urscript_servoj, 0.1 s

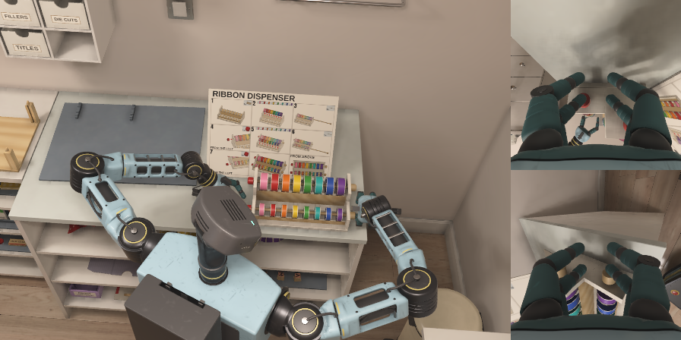R joints 106 51 -117 97 -97 41 26, 613 -202 62, 53 25 -81, -73 -35 -59, 30, tips 19 -23 131, 19 23 132, -19 23 132, -19 -22 131. L joints 100 73 -113 121 -79 41 64, 451 165 37, 25 -56 -79, 91 42 0, 30, tips 19 23 131, 19 -23 131, -19 -23 131, -19 24 131. Torso joints 570. Base. Camera -501 -384 1544, 57 29 -77, 48 -88 2
servoj([1.8485, 0.8961, -2.0405, 1.6968, -1.7011, 0.7158, 0.4522]) # right
rq_move(187) # right
set_thumb([0.019, -0.023, 0.131]) # right
set_index([0.019, 0.023, 0.132]) # right
set_middle([-0.019, 0.023, 0.132]) # right
set_ring([-0.019, -0.022, 0.131]) # right
servoj([1.7389, 1.2737, -1.9736, 2.1175, -1.3761, 0.7175, 1.1201]) # left
rq_move(187) # left
set_thumb([0.019, 0.023, 0.131]) # left
set_index([0.019, -0.023, 0.131]) # left
set_middle([-0.019, -0.023, 0.131]) # left
set_ring([-0.019, 0.024, 0.131]) # left
set_torso([0.570])
set_base([0.000, 0.000, 0.0000])

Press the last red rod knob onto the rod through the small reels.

servoj([1.8498, 0.8903, -2.0399, 1.7062, -1.7089, 0.7174, 0.4731]) # right
rq_move(188) # right
set_thumb([0.018, -0.023, 0.131]) # right
set_ring([-0.019, -0.023, 0.131]) # right
servoj([1.7371, 1.2416, -1.9716, 2.1090, -1.3912, 0.7044, 1.1554]) # left
set_thumb([0.019, 0.024, 0.131]) # left
set_middle([-0.019, -0.024, 0.131]) # left
set_base([0.000, 0.000, -0.0004])
